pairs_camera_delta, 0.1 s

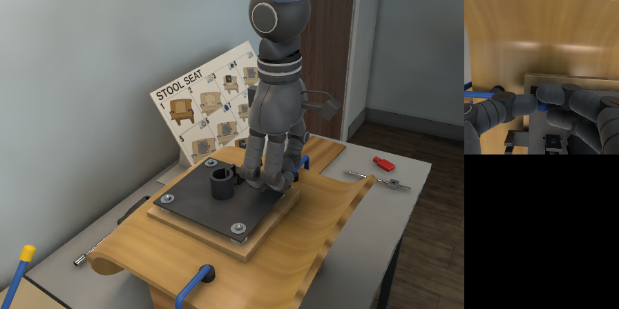R 77 41 642, 7 84 54, -56 48 -67, 3, tips 0 -16 159, 15 3 158, -15 16 161. Base. Camera 625, -7 -84 -54

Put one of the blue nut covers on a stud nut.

position x=+0 y=+0 z=+0 grip=+3 thumb thumb_x=+0 thumb_y=-2 thumb_z=+0 index index_x=+0 index_y=+2 index_z=+0 middle middle_x=+0 middle_y=+2 middle_z=+0 | base forward=+0 left=+0 turn_left=+0.0
